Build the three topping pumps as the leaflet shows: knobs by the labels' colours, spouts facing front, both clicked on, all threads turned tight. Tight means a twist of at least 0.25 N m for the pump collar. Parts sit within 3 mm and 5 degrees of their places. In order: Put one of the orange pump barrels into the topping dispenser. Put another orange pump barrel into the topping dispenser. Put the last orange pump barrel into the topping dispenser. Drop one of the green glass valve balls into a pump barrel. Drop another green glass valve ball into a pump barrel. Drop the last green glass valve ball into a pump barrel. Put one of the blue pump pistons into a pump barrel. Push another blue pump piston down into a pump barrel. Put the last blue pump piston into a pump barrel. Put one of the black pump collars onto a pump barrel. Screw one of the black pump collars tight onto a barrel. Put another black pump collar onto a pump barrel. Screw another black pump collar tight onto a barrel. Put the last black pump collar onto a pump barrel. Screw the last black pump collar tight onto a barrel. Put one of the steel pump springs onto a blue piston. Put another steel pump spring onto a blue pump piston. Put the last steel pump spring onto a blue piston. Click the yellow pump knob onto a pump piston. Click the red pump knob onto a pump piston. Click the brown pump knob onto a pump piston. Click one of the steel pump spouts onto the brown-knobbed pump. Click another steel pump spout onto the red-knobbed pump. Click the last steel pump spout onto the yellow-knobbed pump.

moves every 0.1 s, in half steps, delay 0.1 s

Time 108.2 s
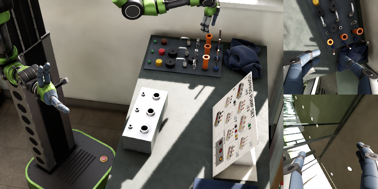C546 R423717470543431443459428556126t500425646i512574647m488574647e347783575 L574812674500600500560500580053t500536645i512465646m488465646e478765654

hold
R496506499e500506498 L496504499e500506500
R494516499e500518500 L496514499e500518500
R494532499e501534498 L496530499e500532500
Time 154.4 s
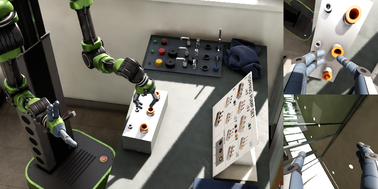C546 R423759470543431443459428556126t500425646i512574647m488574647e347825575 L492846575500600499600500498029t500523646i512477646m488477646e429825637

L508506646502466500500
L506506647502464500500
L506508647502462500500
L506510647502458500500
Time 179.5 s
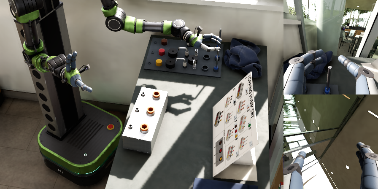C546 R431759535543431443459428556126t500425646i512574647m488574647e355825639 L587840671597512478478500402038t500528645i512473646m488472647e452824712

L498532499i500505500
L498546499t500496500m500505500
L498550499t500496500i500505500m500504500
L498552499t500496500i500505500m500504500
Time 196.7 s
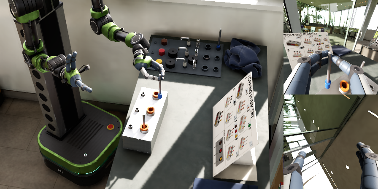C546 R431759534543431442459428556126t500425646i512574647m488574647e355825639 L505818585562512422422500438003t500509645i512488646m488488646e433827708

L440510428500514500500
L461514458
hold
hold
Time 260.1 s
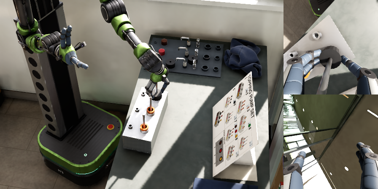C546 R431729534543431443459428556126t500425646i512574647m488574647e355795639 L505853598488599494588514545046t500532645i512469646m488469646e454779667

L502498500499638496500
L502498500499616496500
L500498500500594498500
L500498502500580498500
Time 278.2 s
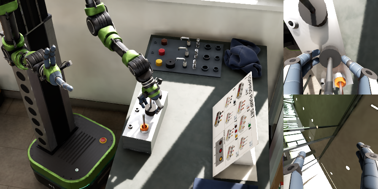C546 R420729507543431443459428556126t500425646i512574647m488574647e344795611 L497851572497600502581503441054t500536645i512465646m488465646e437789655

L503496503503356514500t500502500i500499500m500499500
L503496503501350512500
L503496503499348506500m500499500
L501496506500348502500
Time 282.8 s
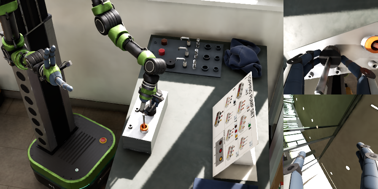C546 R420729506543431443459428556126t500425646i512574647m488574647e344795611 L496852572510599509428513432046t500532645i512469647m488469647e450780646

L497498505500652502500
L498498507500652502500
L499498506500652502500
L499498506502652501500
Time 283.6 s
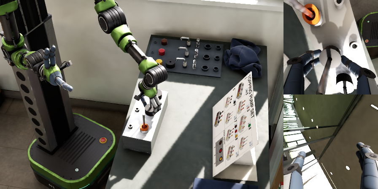C546 R420729507543431443458428556126t500425646i512574647m488574647e344795611 L496852573508599490439513578046t500532645i512469647m488469647e455769632

L503498503502654500500
L502498501502654500500
L502498501501652498500
L502498500501652498500
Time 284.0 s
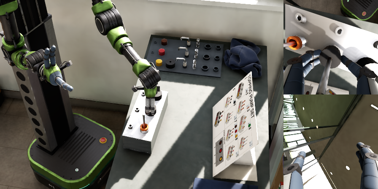C546 R420729507543431443459428556126t500425646i512574647m488574647e344795611 L497852573497599487517513598046t500532645i512469647m488469647e450772633

L502498500499654496500
L500498498500654498500
L500498498499654496500
L500498498499654496500
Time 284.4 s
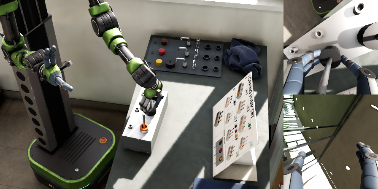C546 R420729507543431443459428556126t500425646i512574647m488574647e344795611 L497852572488599493584513553046t500532645i512469647m488469647e445779640

L498498499497652497500
L498498499498650499500
L498498499498640499500
L498498499495624497500
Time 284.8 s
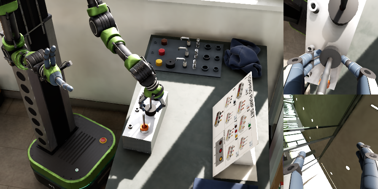C546 R420729506543431443459428556126t500425646i512574647m488574647e344795611 L497852572487599505596514474046t500532645i512469647m488469647e441784647

L498498499495586497500
hold
L500498500
hold
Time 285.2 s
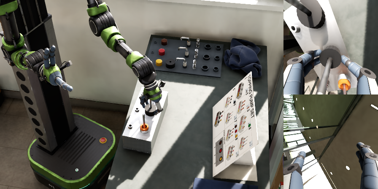C546 R420729507543431443459428556126t500425646i512574647m488574647e344795611 L497852572492599510568513428046t500532645i512469647m488469647e441786650

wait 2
L500496500t500486497i500510498m500510498
Lt500495499i500504499m500503499
Lt500501500i500499500m500499500
L500496500498494500500t500502500i500498500m500498500
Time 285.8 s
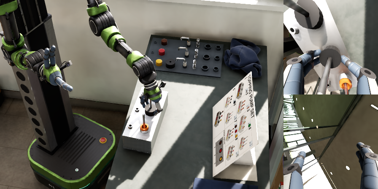C546 R420729507543431443459428556126t500425646i512574647m488574647e344795611 L497852572492599509566512426047t500533645i512468647m488468647e441786651

L499496502498466500500t500503500i500498500m500498500
L499498504500432500500t500504500i500497500m500497500
L499498504500396500500t500504500i500496500m500496500
L501498504500372500500i500497500m500497500
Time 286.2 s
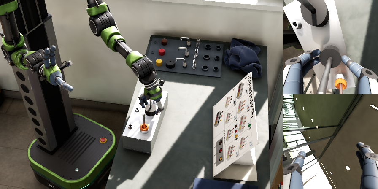C546 R420729507543431443459428556126t500425646i512574647m488574647e344795611 L497852572490599507580512442054t500536645i512465647m488465647e441786650

L501498504500356500500
L501498506500350498500
L501498504500348498500
L499498506501348498500
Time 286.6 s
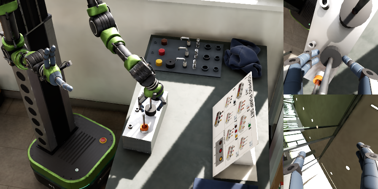C546 R420729506543431443459428556126t500425646i512574647m488574647e344795611 L497852572487599496596513524058t500538645i512463647m488463647e443782643

L499496504501348498500
L499496504502348500500
L499496504502348500500
L498496507502348500500
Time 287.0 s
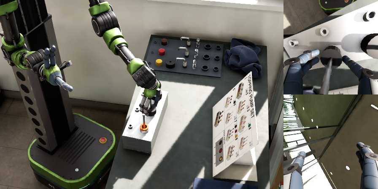C546 R420729506543431442459428556126t500425646i512574647m488574647e344795611 L497852572493599489555513582058t500538645i512463647m488463647e446777637

L497498505502348500500
L495498505502348501500
L497496505500348502500
L497496505500348502500
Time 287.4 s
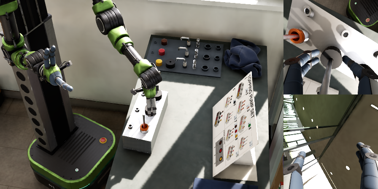C546 R420729506543431443459428556126t500425646i512574647m488574647e344795611 L496852572503599487476513596058t500538645i512463647m488463647e452770632

L497498503500348502500
L497498503500348502500
L496498501500348502500
L496498501500348502500
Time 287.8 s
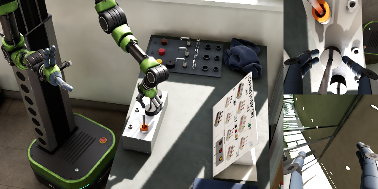C546 R420729507543431443459428556126t500425646i512574647m488574647e344795611 L496852572512599494412514546058t500538645i512463647m488463647e456769633

L496496499499348502500
L496498501499348502500
L498498500499348502500
L498498500499348502500
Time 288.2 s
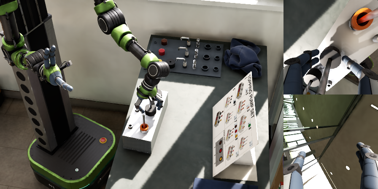C546 R420729507543431443459428556126t500425646i512574647m488574647e344795611 L497852572512599506411514457058t500538645i512463647m488463647e452777642

L500498500499350502500
L500498500498350500500
L500498500498348500500
L500498500496350499500
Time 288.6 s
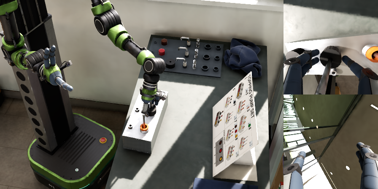C546 R420729507543431443459428556126t500425646i512574647m488574647e344795611 L497852572505599513462514408058t500538645i512463647m488463647e448782647

L500498500496360499500
L500498498496378499500
L500496498498416499500
L500498498498454499500
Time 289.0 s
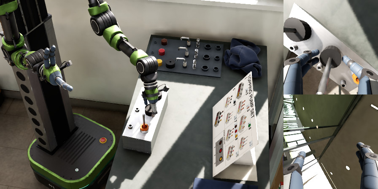C546 R420729507543431443458428556126t500425646i512574647m488574647e344795611 L497852572495599512534513407058t500538645i512463647m488463647e443785651

hold
hold
L499498502
hold
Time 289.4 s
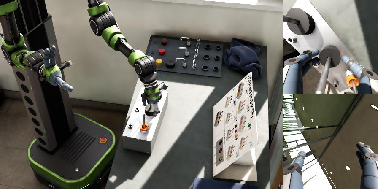C546 R420729507543431443459428556126t500425646i512574647m488574647e344795611 L497852571495599510547512412058t500538645i512463647m488463647e442786651

Lt500496500i500504500m500504500
L499500502t500495500i500505500m500505500
Lt500495500i500505500m500505500
L499502502t500495500i500501500m500505500
L499500502500506500500t500495500m500505500
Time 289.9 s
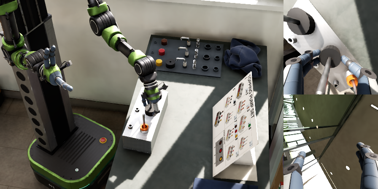C546 R420729507543431443459428556126t500425646i512574647m488574647e344795611 L497852572495599510546512412050t500533645i512466647m488467647e442786651

L499500502500534500500t500498500i500503500m500502500
L497500503500568500500t500492498i500509498m500507498
L495500503500604500500t500485496i500514497m500512497
L495500503500630500500t500482495i500514497m500513497
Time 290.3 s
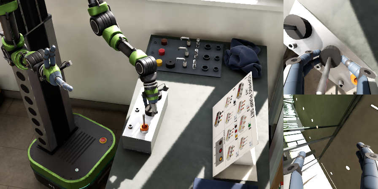C546 R420729506543431443459428556126t500425646i512574647m488574647e344795611 L497852572498599512519512403046t500532645i512468646m488469646e443785651

L495500503500644500500
L495500503500650500500
L495498503499652502500
L495498505499652502500
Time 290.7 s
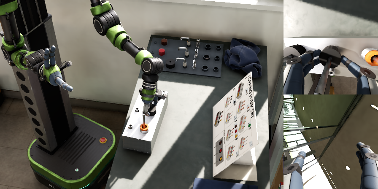C546 R420729506543431442459428556126t500425646i512574647m488574647e344795611 L496852572507599511453513413045t500531645i512468646m488469646e447783649

L497498505500652502500
L497498505500652502500
L498498507500654502500
L499498506500654502500
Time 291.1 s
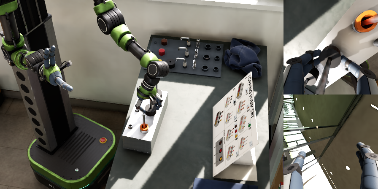C546 R420729507543431443459428556126t500425646i512574647m488574647e344795611 L496852572513599503404513476045t500531645i512468646m488469646e453777642

L499498506502652500500
L499498506502652500500
L501498506502652500500
L501498504502652500500
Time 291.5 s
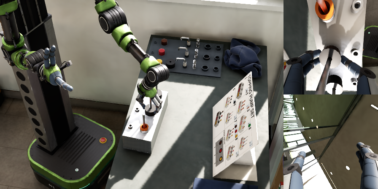C546 R420729507543431443459428556126t500425646i512574647m488574647e344795611 L496852573511599492418513556045t500531645i512468646m488469646e456770635

L503498503502652500500
L503498503501654498500
L502498501501654498500
L502498501501654496500
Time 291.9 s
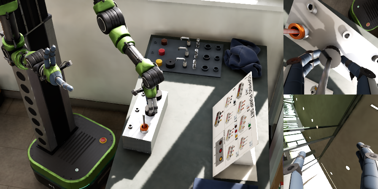C546 R420729507543431443459428556126t500425646i512574647m488574647e344795611 L497852573499599487496513599045t500531645i512468646m488469646e452770632

L502498500501654496500
L502498500501654496500
L502498500501654496500
L500498498499654496500
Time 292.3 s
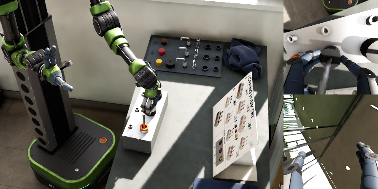C546 R420729507543431443459428556126t500425646i512574647m488574647e344795611 L497852573491599490563513576045t500531645i512468646m488469646e448775636

L500498498499654496500
L500498498499654496500
L498498499497654497500
L498498499497650497500
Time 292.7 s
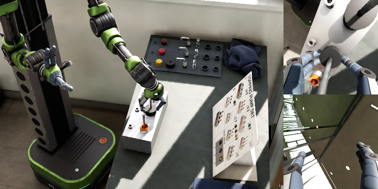C546 R420729507543431443459428556126t500425646i512574647m488574647e344795611 L497853572487599500599513504045t500532645i512469646m488469646e443782644

L498498499498640499500
L498498499497622497500
L498498499497584497500
L500498500496548499500
